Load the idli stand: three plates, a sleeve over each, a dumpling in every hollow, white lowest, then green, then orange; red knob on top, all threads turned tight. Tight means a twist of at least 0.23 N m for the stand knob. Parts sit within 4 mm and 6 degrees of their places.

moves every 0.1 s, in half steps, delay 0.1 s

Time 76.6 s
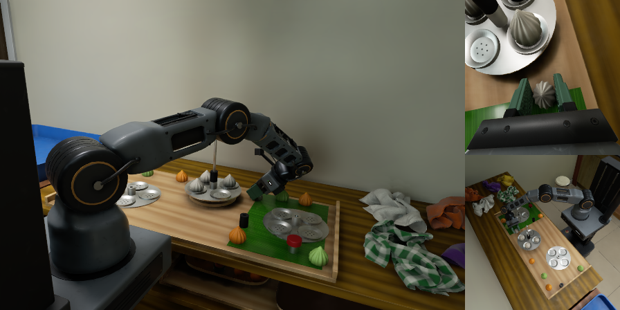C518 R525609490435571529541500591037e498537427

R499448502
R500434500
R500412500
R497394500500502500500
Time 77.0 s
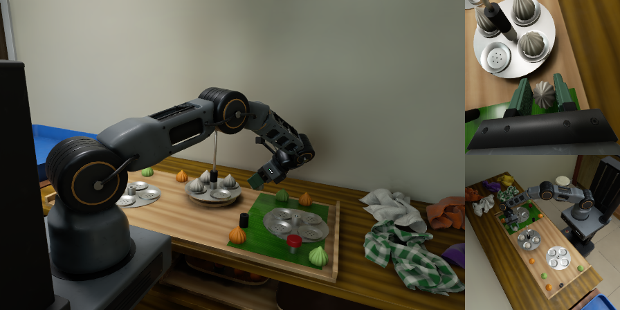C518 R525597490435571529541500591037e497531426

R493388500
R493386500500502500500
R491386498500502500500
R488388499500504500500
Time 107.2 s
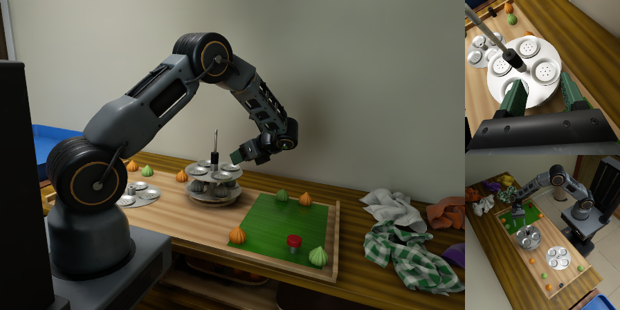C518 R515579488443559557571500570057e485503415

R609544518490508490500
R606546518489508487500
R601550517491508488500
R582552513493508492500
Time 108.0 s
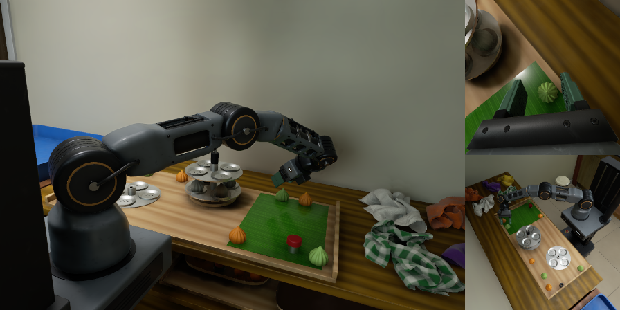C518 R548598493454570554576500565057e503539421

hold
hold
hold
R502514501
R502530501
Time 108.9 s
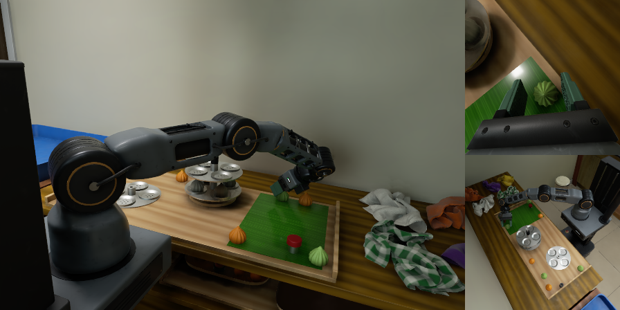C518 R548607494454570554576500564057e504546422

hold
hold
hold
hold
R500500500498500499478
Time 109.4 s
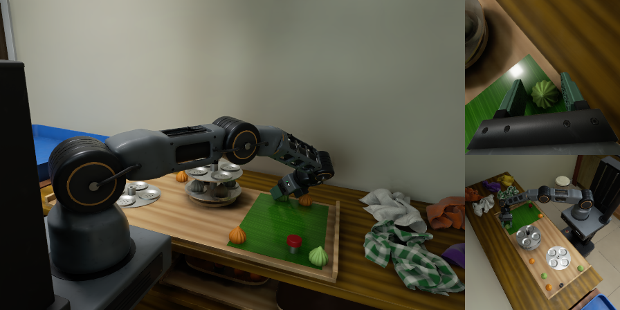C518 R548609494455570555577500564057e504547422

hold
hold
hold
hold
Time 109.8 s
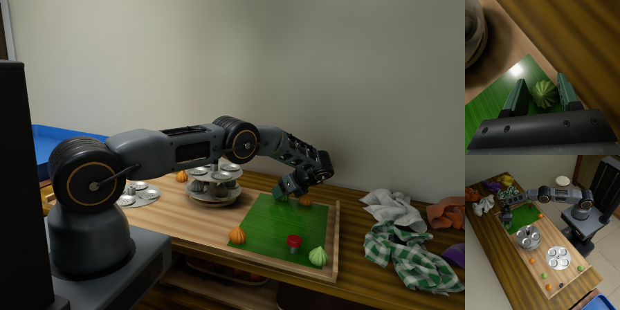C518 R548609494455571554577500564043e504547422

hold
hold
hold
R500488500
R498476499
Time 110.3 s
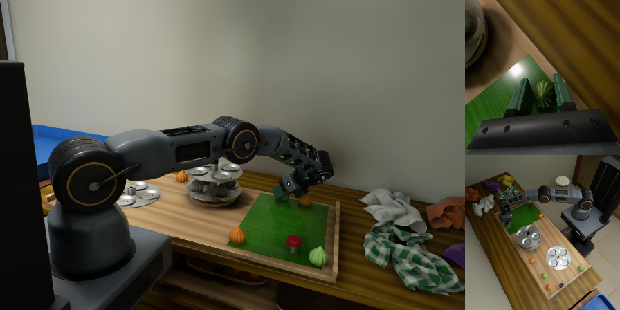C518 R548609494455571554577500564036e504547422

R491454496
R479438495
R457424488500498500500
R434424481499496502500
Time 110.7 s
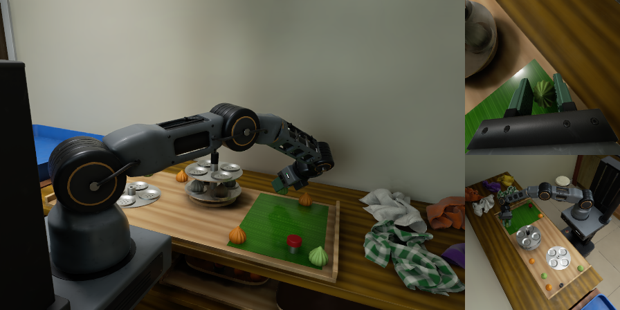C518 R546600493455571554577500564036e502537422

R419426475499496502500
R413434473500496500500
R409442473500496500500
R404454472500496500500
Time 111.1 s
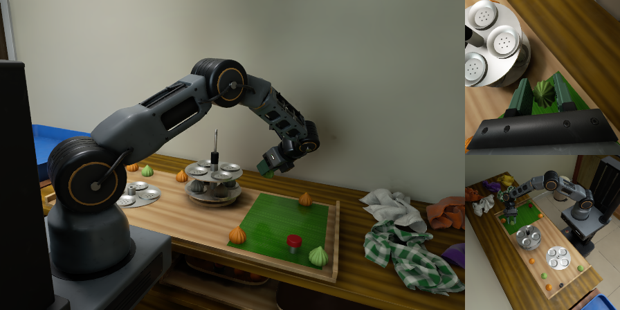C518 R528584487454571553575499566036e489508416

R397466471499494502500
R397474471
R406480476499496502500
R419486478500496500500
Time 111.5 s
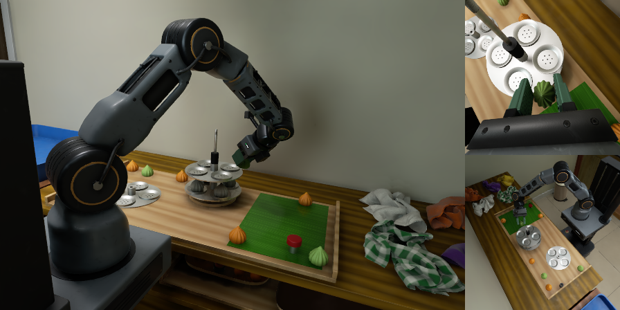C518 R510578482452571552573500568036e479496412

R442508485
R463528490
R482534497
R494526498
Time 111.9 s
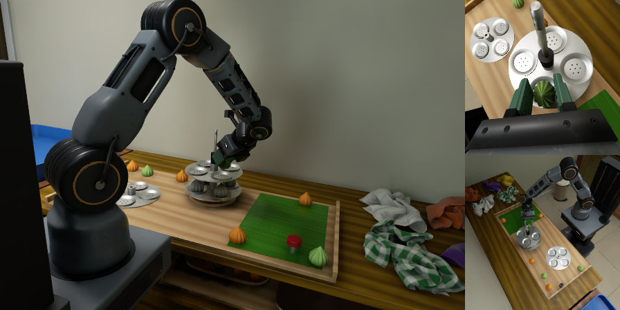C518 R496580479452571551572500569036e472491409

R500514500
hold
hold
hold
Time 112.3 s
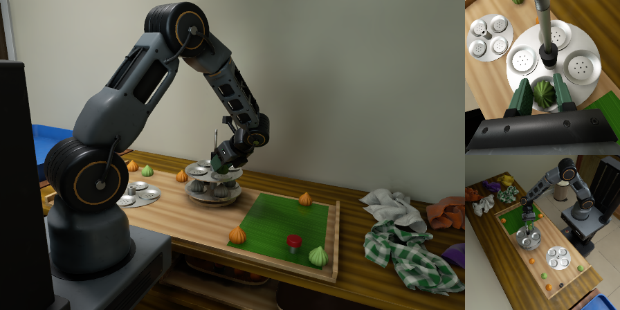C518 R496582479451571551572500569036e473492410

R500506500
R499512502
R499514502
R500512500
hold
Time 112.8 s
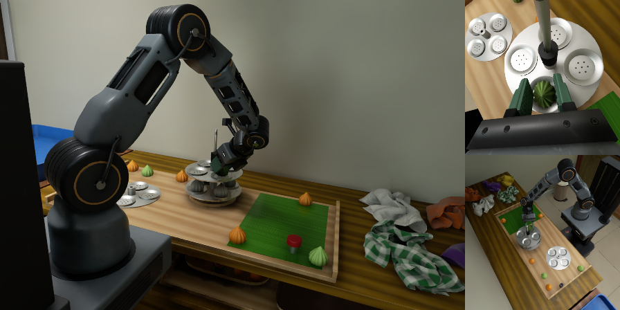C518 R496584479451571551572500569036e474493411

R500502500
hold
hold
hold
R500500500500500500521
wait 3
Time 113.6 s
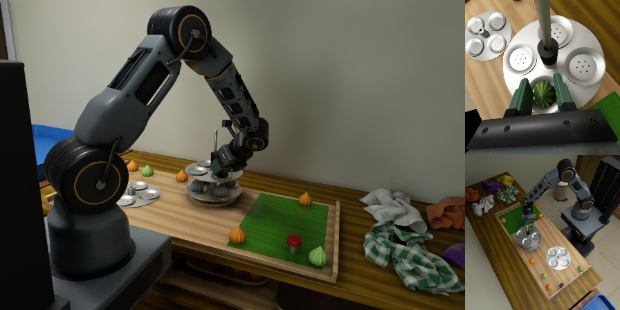C518 R496585479451571551572500569036e474493411

hold
hold
hold
hold
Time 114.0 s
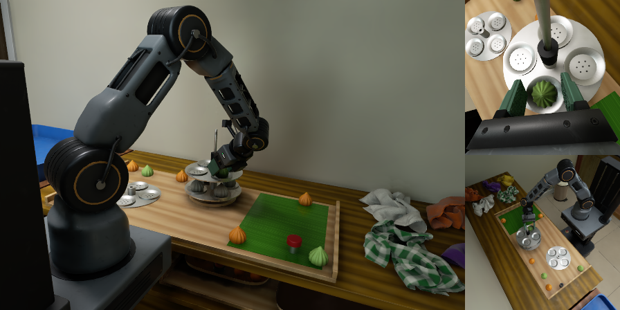C518 R496585479451571551572500569057e474493411

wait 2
R507500490500498500500
R518498479498496499500
R534496460497492498500
R547496446495490496500
R562498429496488495500
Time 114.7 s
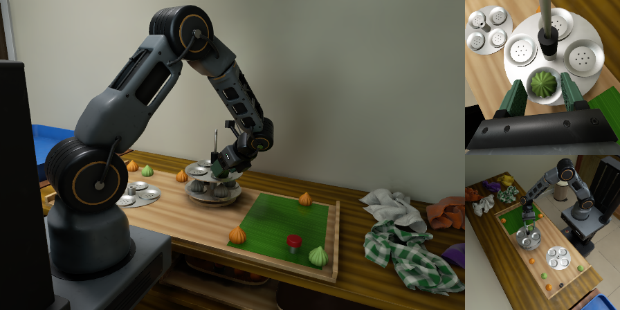C518 R499585474450572549570500571057e476493410

R570502418495486494500
R576508414493484492500
R577512412493484492500
R576514414493484492500
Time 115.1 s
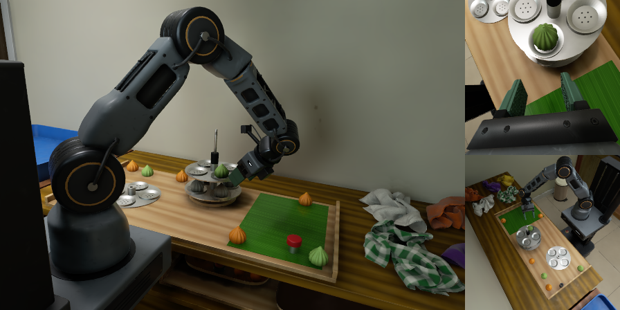C518 R514585458449576541563500578057e482495404

R574516413493484492500
R574516413493484492500
R578516411494484491500
R577516412496484492500
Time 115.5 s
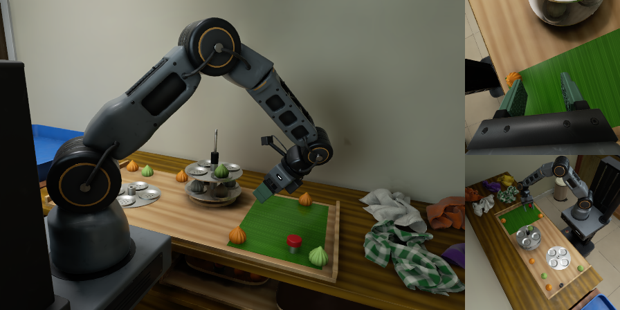C518 R529588439449580532554500584057e491499399

R576516414496484492500
R574522416494486491500
R572526419494486491500
R563534432496488492500
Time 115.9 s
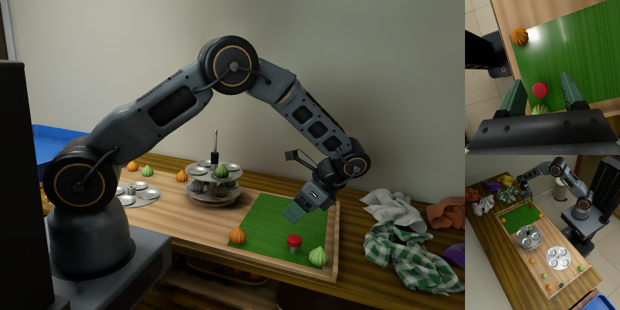C518 R547592419452585523543500590057e501509391

R548536448498490493500
R528534469
R512526487500496497500
R504514498
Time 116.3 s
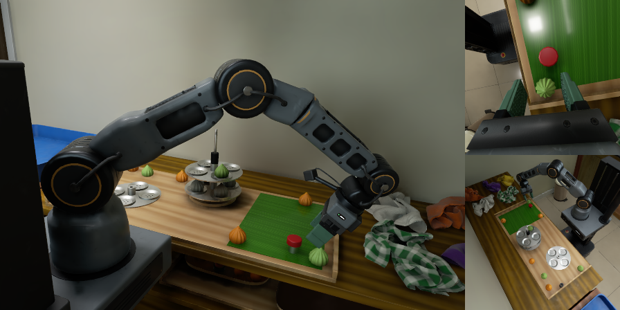C518 R556599409453586519538500593057e506515389

hold
hold
hold
R499514502
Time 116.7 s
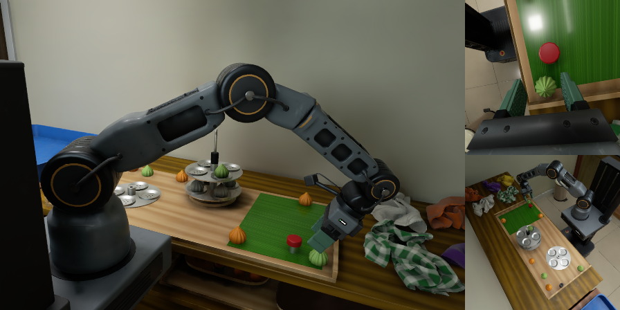C518 R556600409454587518537500593057e507516389

R500530500
R500540500
R500538500
R500530500
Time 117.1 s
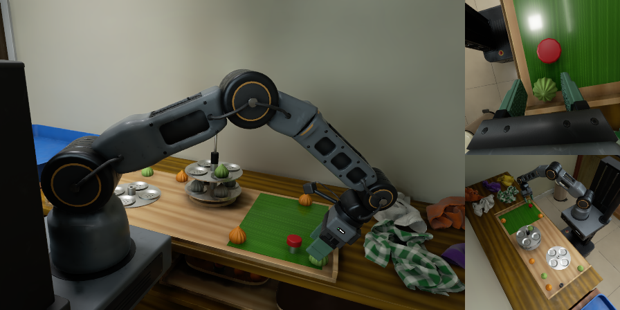C518 R556607409454587518537500593057e508519389

R500518500
R500508500
hold
hold
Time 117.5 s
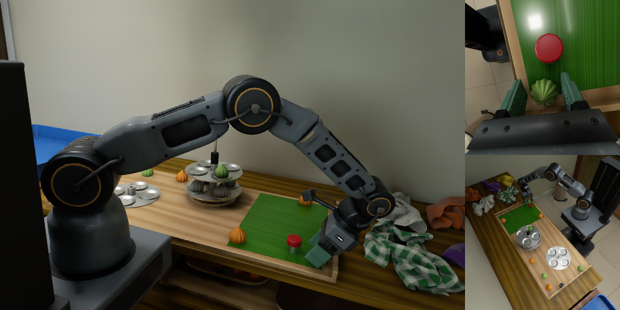C518 R556610409454587518537500593057e509521389

hold
R500498500499500502479
hold
R500500500500500500500
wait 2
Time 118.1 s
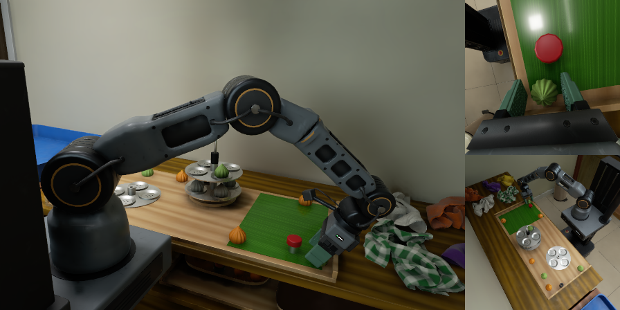C518 R556610409453587518537500593057e509522389

hold
hold
hold
hold
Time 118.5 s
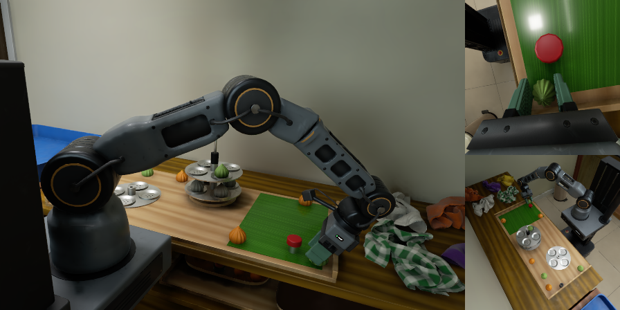C518 R556610409453587518537500593037e509522389

hold
R502490501
R499474504
R497452515500498500500
R493438530500494500500
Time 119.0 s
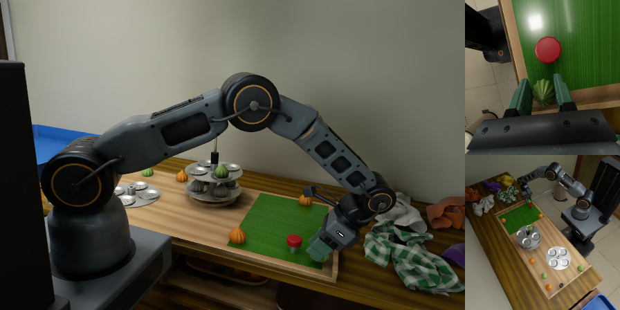C518 R556606409454587518537500593037e509520389

R480440555500490500500
R464450576500488500500
R449460589500486500500
R441468593500486500500
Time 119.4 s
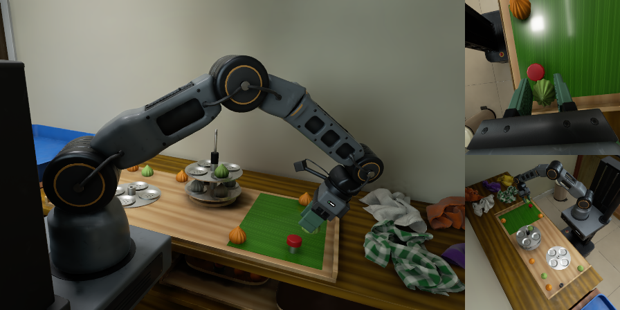C518 R549594425452587514528500596037e501511397

R441474591500486500500
R438476591502486501500
R438476591502486501500
R437474593500486500500
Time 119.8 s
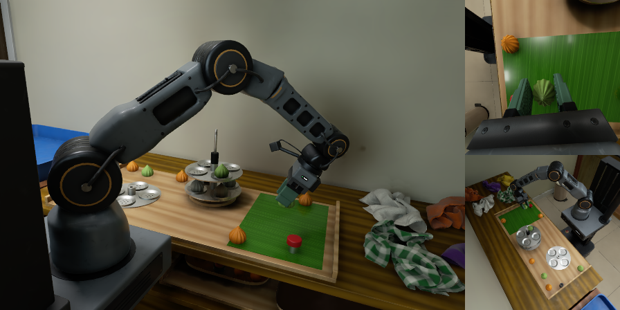C518 R538589442451587510519500598037e496507404

R439474594500486500500
R438476591499486502500
R438476591502486501500
R438476591502486501500
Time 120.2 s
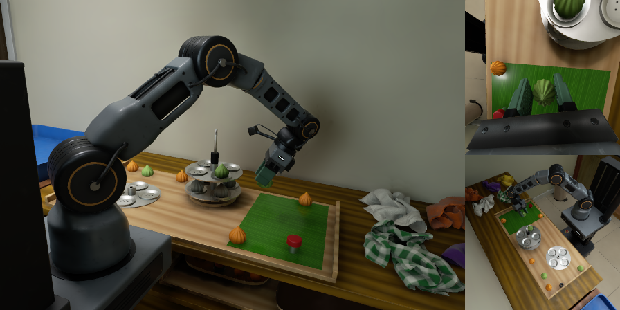C518 R524584461450587504509501600037e488505413

R438478591500486500500
R440480592500486500500
R440484592500486500500
R440488588502486501500
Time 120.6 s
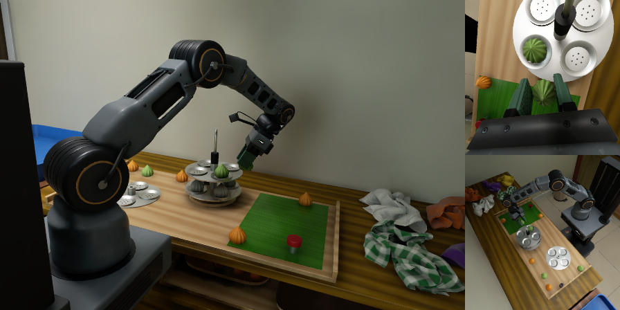C518 R511579481450587498498501600037e482507423

R450504572502488501500
R464520553500492500500
R480526530
R492524511
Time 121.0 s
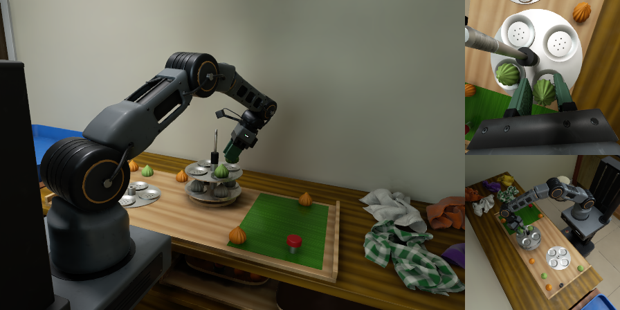C518 R502581495450587494490501600037e479513432

R499514502502500501500
hold
hold
hold
hold
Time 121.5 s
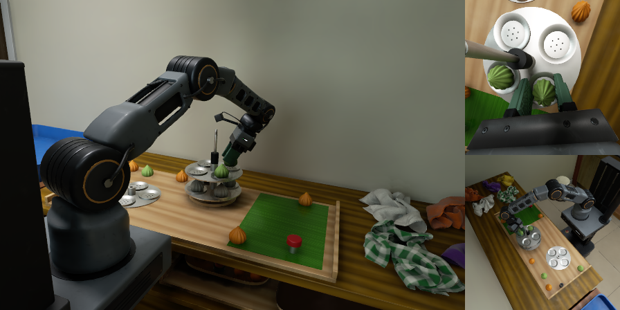C518 R501583496450586495490500600037e479515433

hold
R498506499
R498512499
R498514499
R500512500
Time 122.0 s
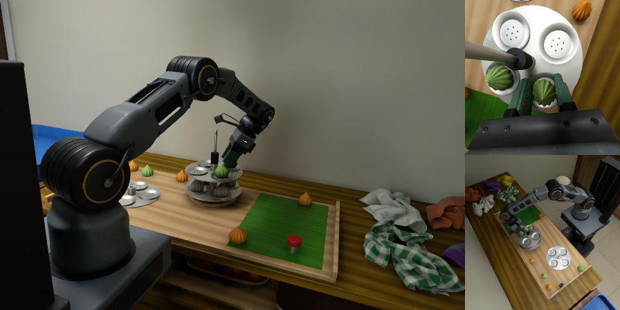C518 R501585495450586495490500600037e479515433

hold
hold
R500500500
hold
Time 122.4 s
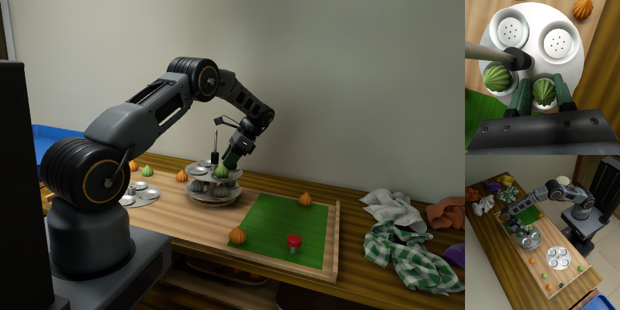C518 R501586495450586495490500600037e479516434

R500500500500500500521
hold
hold
hold
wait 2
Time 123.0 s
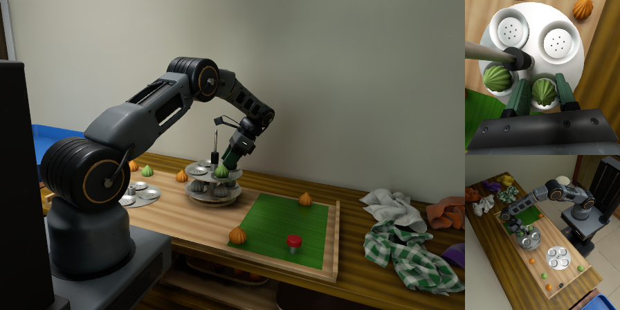C518 R501586495450586495490500600047e479516434

hold
hold
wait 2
R500490503501498498500
R500476507500494497500
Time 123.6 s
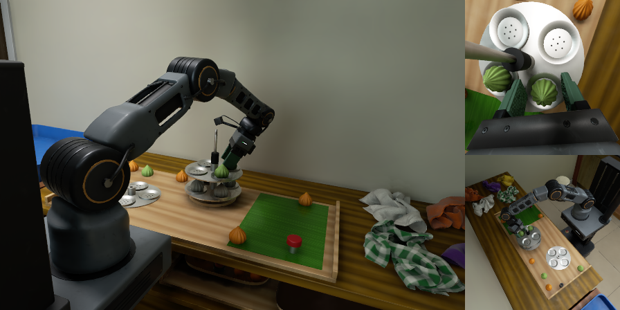C518 R501586495450586495490500600058e479516434

R497454520501488496500
R494446535502482494500
R482456549500478493500
R465480554500478493500
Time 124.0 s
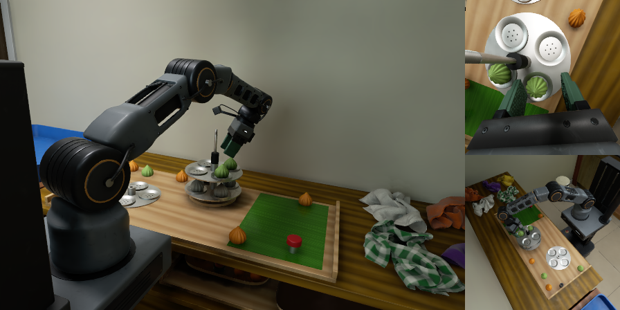C518 R500577501454588491480500598058e477517435

R443514547502478491500
R424538536503476492500
R407540529503474492500
R399528525505476494500
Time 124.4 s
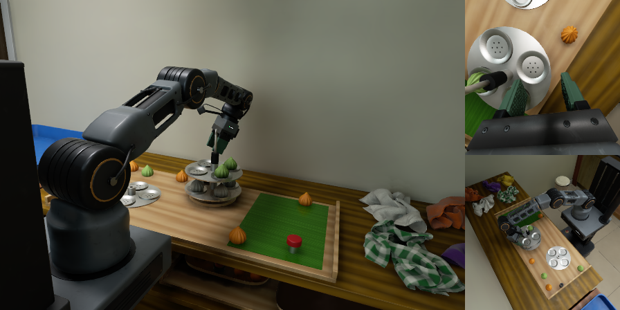C518 R487580510462591484463500593058e471522442

R394516526505476494500
R393512528505476494500
R394520529505476494500
R394528526505476494500
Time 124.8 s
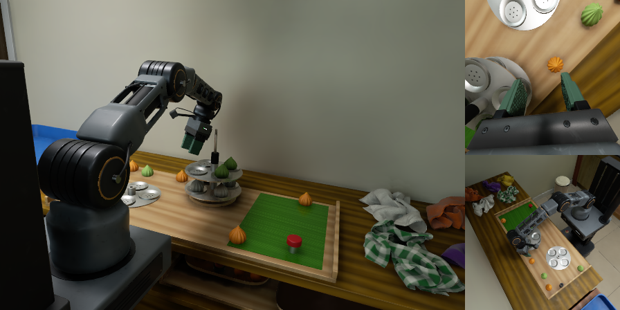C518 R464584516469593481447500585058e459519446

R395534525505476494500
R397534526505476494500
R395532527506476495500
R398534527506478495500
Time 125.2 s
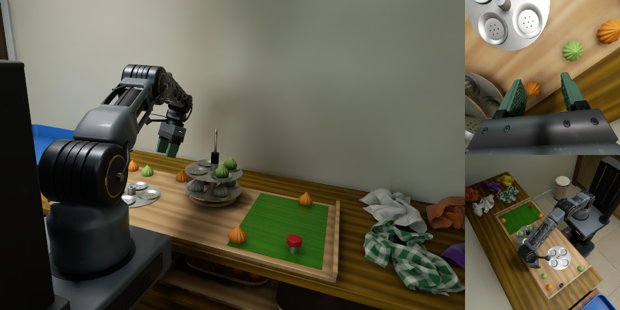C518 R442591521478595479433500574058e447522450

R417536521505482496500
R437538515504486498500
R463534510503492500500
R484526505501496498500
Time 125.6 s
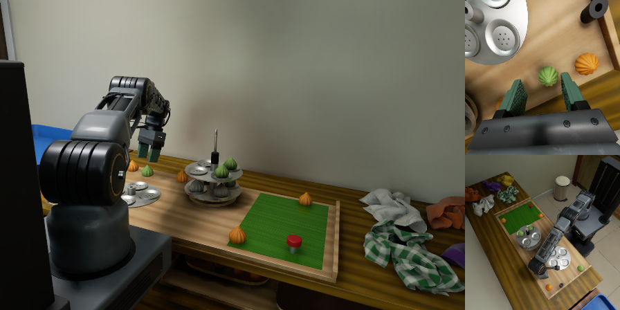C518 R426599526483596480424500565058e437530453

R496514502
R500504500
hold
hold
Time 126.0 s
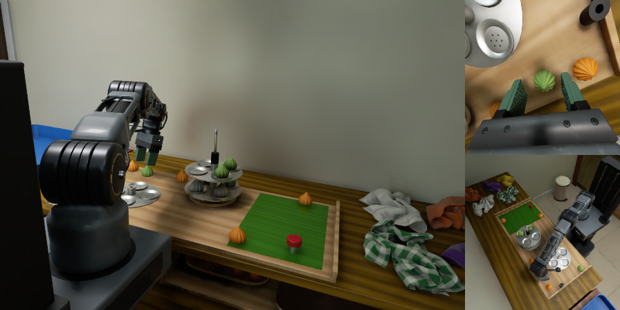C518 R424602526484597480424500564058e436533454

hold
hold
R500514500
R500530500
R498540499
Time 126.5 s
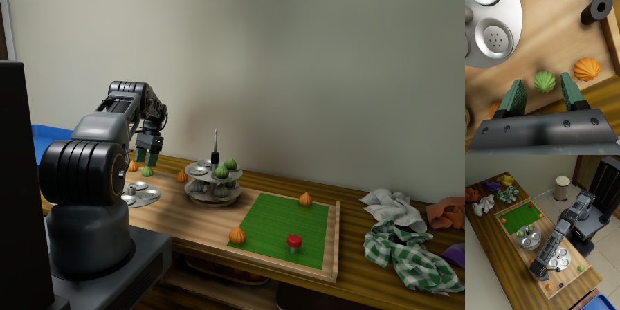C518 R425604526484597480424500565058e436533454

R498540499
R500530500
R500518500
hold
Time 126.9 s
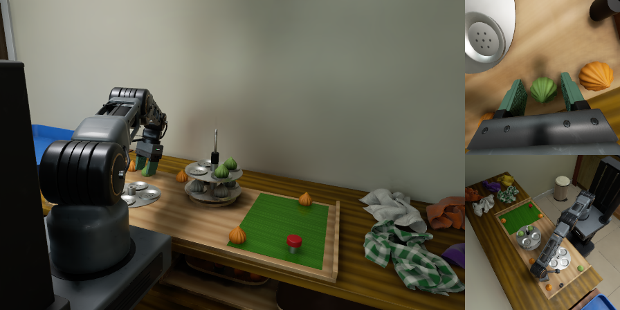C518 R424611526484597480424500564058e436538455

R500502500
hold
hold
R501500498500500500478
hold
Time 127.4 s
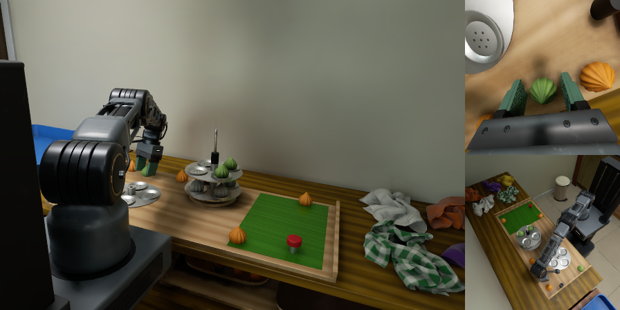C518 R424611526484597480424500565058e436538455

hold
hold
hold
hold
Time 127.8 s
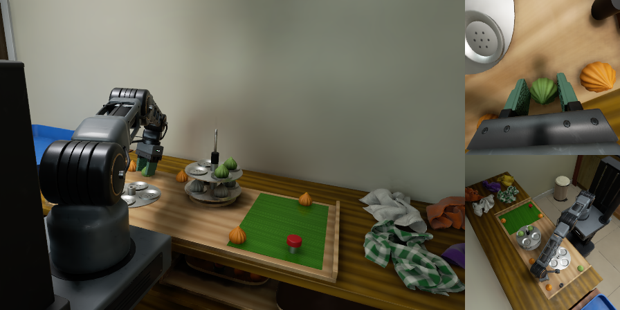C518 R424611526484597480424500565044e436538455

hold
hold
hold
R500488500
R504474498500498500500
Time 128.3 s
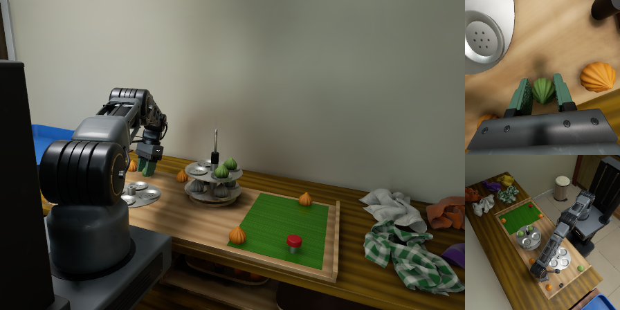C518 R424611526484597480424500565037e436538455

R519454491500492500500
R538440486500486500500
R563436475500476500500
R584444463499468502500
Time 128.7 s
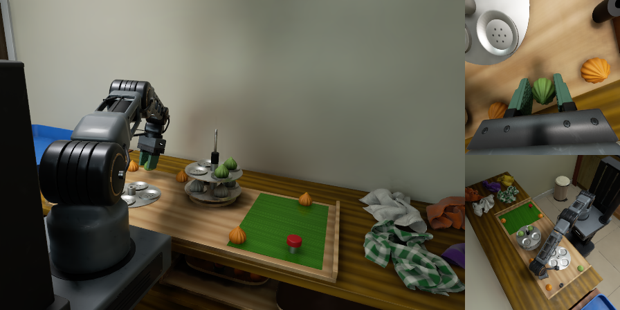C518 R428603524485597479420500560037e437531453

R595448458499464502500
R598450458500464500500
R600450459498464499500
R600450459498464499500
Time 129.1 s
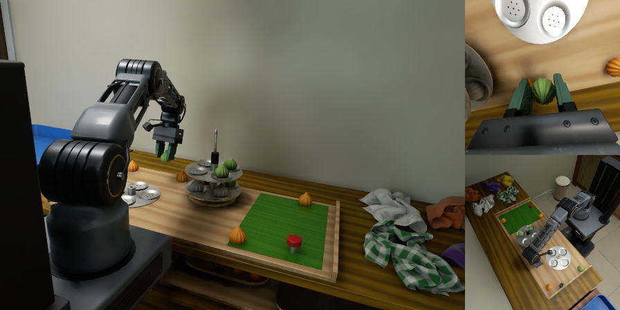C518 R450590515490597476407500536037e447515446

R601452457500462500500
R599458456500462500500
R598466458498464499500
R591478460498468499500
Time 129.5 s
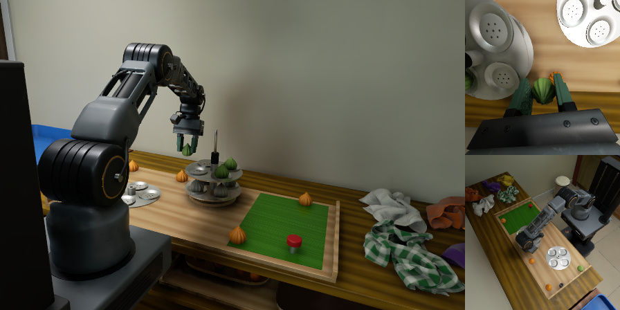C518 R468582507496597475401499513037e453509441

R571500468498474499500
R548522478500482500500
R527530490500490500500
R511526495
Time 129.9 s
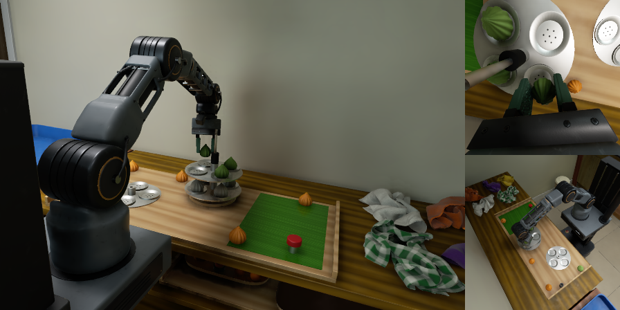C518 R484581500501597474400500493037e458506437

R503514500
hold
hold
hold
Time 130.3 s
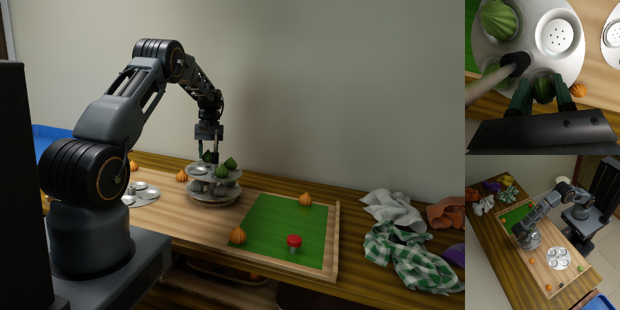C518 R485585499502597474400500492037e459507437

R497506500
R497512500
R498514499
R498512499
hold
